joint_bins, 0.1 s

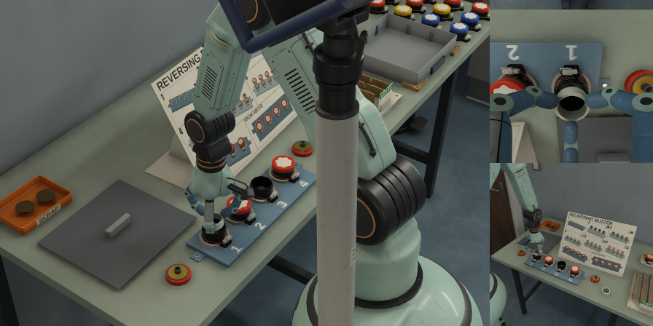R joints 7 32 127 2 16 -70, 370 -51 864, -1 0 -100, 49 87 -1, 37, tips 0 -26 133, 23 14 133, -23 13 133. Torso joints 312. Base. Camera -401 899 1996, 46 -63 -62, -81 -59 1

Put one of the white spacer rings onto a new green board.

128 133 117 127 147 129 40 128 128 128 128 128 128 128 128 128 128 128 128 128
